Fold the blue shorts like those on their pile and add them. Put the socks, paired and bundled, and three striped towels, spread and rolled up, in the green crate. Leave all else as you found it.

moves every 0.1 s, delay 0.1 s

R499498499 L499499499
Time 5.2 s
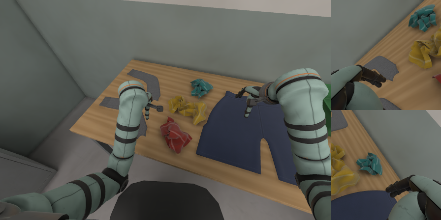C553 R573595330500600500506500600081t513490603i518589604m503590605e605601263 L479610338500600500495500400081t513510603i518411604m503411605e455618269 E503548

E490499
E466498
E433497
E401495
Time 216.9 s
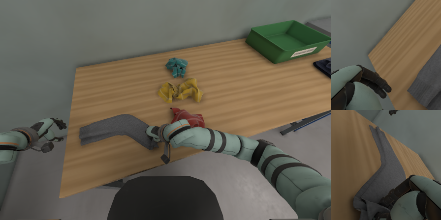C557 R486631300496600503417495555005t513528605i518544606m504548606e579606278 L400611299499600509523509403034t513484604i518437605m503438605e364544216 E500548

Rt500502499i500497499m500494500
Rm500496499
Rt501517494i498490496m500495497
Rt502528490i497485493m500493496
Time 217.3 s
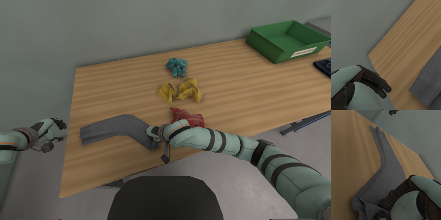C557 R486631300496600503417495555003t513527606i518541605m504544606e579606278 L400612299499600509523509403034t513484604i518437605m503438605e365544216 E500548

Rt504535485i497481490m500491495
Rm501491495
hold
hold
R501501500
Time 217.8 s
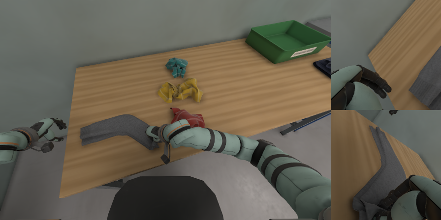C557 R486631300496600503417495555001t513529606i518542605m504543605e579606278 L400611299499600509523509403034t513484604i518437605m503438605e364544216 E500548

hold
R501501499
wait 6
R501500499
hold
hold
hold
R500493500
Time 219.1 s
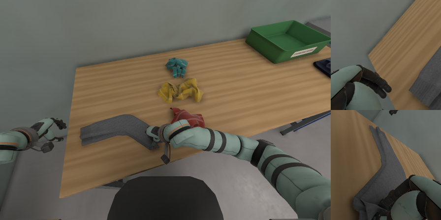C557 R486631300496600503417495555000t513529606i518542605m505543605e579606278 L400611299499600509523509403034t513484604i518437605m503438605e364544216 E500548

R498487502499499499500
R495481503498498497500
R493476504497498496500
R491474505497497495500
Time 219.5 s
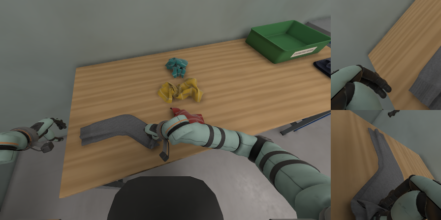C557 R485626301498600501416498554000t513529606i518542605m505543605e576604282 L400611299499600509523509403034t513484604i518437605m503438605e364544216 E500548

R489474506497497494500
R488476507496497494500
R486478507496496495500
R488482506497497496500
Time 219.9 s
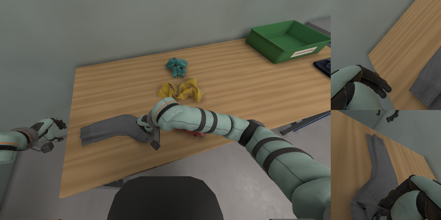C557 R480616304507600496414508550000t513529606i518542605m505543605e567595293 L400611299499600509523509403034t513484604i518437605m503438605e364544216 E500548

R492487503499498497500
R497493501
R500497500500500500500
hold
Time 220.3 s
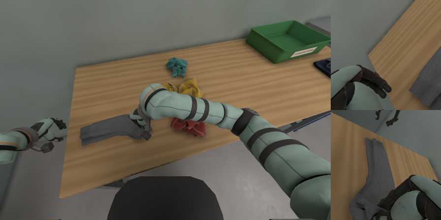C557 R476611305512599494413514547000t513529606i518542605m505543605e562588297 L400611299499600509523509403034t513484604i518437605m503438605e365544215 E500548

hold
hold
R496494502499498499500
R490489506498496497500
R483485510498494495500
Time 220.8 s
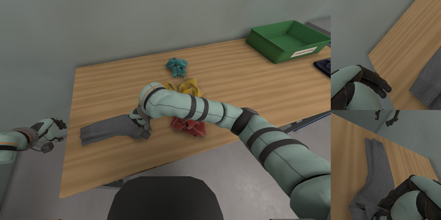C557 R475610306513599493412515546000t513529606i518542605m505543605e560587298 L400611299499600509523509403034t513484604i518437605m503438605e364544216 E500548

R477483512498492493500
R474484512498490493500
R473487511498489493500e461480502
R472490509498488493500
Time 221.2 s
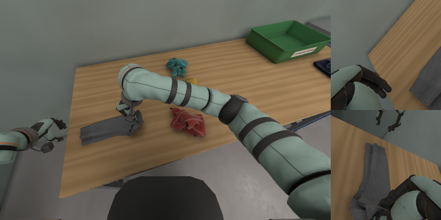C557 R466604311524597491409525534000t513529606i518541605m505543605e547577303 L400612299499600509523509403034t513484604i518437605m503438605e365544215 E500548

R471492507498487493500
R477494505499489495500e467479496
R484497502500492497500e479481497
R493498501501496499500e489489499
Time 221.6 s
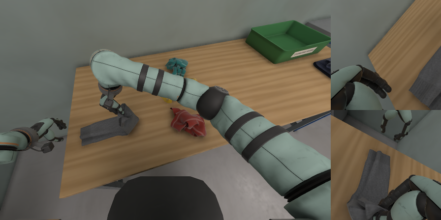C557 R455601315536593493408536516000t513529606i518541605m505543605e530568302 L401612299499600509523509403034t513484604i518437605m503438605e365544216 E500548

hold
hold
hold
hold
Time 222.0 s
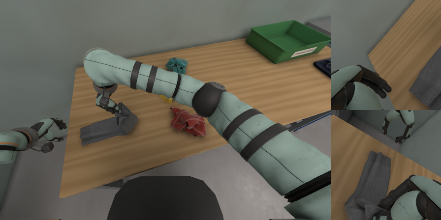C557 R452600316537593495408537513000t513529606i518541605m505543605e528565301 L401611299499600509523509403034t513484604i518437605m503438605e365544215 E500548

hold
hold
hold
R502498499
R503498500 B500501502
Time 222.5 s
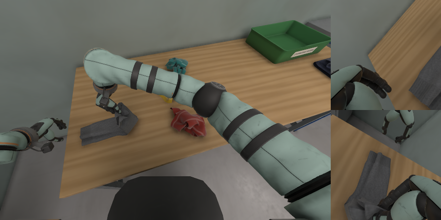C557 R452600316537593495408537513000t513529606i518541605m505543605e528565301 L401611299499600509523509403034t513484604i518437605m503438605e365544215 E500548

R504498501500501500500 B499501503
R505499501 B499501504
R507498500500501500500 B499502506
R508498501500501500500 B499502507
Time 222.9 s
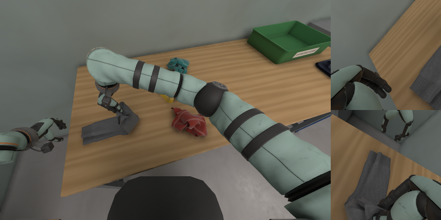C557 R454600316537593494408537515000t513529606i518541605m505543605e530565302 L400611299499600509523509403034t513484604i518437605m503438605e365544216 E500548

R509499503500501500500 B499502508
R511499504500502500500 B499503509
R512498504500502500500 B499504510
R513498504500502500500 B498504511
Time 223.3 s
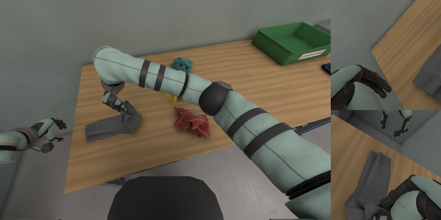C557 R458600318536593493409537517000t513529606i518541605m505543605e533566303 L400611299499600509523509403034t513484604i518437605m503438605e365544216 E500548

R513498504500502499500 B498504513
R515498504500503499500 B498504514
R516499504500503500500 B498505514
R518499505500503500500 B497505515
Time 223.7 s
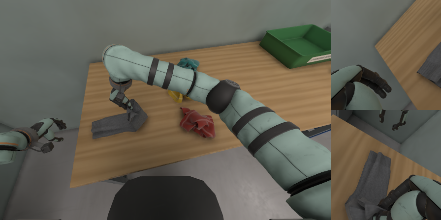C557 R464600320537593492410538521000t513529606i518541605m505543605e539566305 L400611299499600509523509403034t513484604i518437605m503438605e365544216 E500548

R518498506500503500500 B497505517
R519498505500503500500 B497506518
R521498505500504500500 B497506518
R521499505500504500500 B497506519
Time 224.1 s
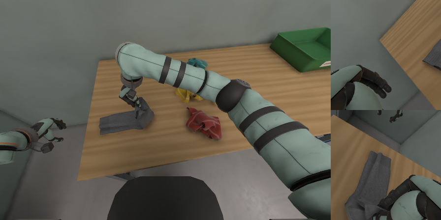C557 R472600323536593490411537525000t513529606i518541605m505543605e546567306 L400611299499600509523509403034t513484604i518437605m503438605e365544216 E500548

R522499506499504500500 B497507520
R523498506499504500500 B497507521
R524498505500504499500e519504500 B497507521
R525498504500504499500 B497507522
